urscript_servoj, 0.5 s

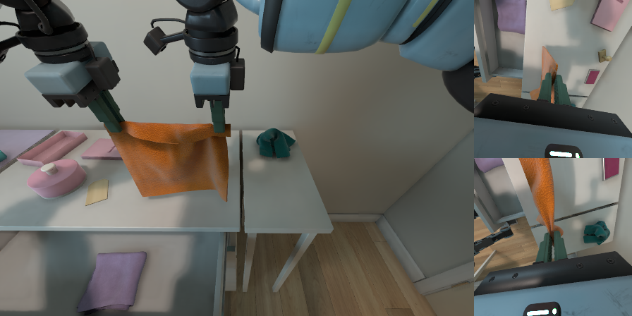R joints 149 5 -90 77 108 -95 -16, 515 33 1069, 15 0 -99, 99 -2 15, 7. L joints 145 45 -84 100 -77 103 -33, 514 233 1070, 16 0 -99, 99 0 16, 8. Torso joints 337. Base. Head 0 42. Camera 220 0 1244, 74 0 -67, 0 -100 0
servoj([2.5967, 0.0860, -1.5767, 1.3468, 1.8777, -1.6580, -0.2817]) # right
rq_move(240) # right
servoj([2.5231, 0.7893, -1.4702, 1.7540, -1.3526, 1.8054, -0.5721]) # left
rq_move(237) # left
set_torso([0.337])
set_base([0.000, 0.000, 0.0000])
set_head([-0.0014, 0.7337])

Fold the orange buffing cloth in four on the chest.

servoj([2.6327, 0.0734, -1.5600, 1.3863, 1.8933, -1.6618, -0.2257]) # right
rq_move(238) # right
servoj([2.5507, 0.8339, -1.4433, 1.8087, -1.3250, 1.8361, -0.5511]) # left
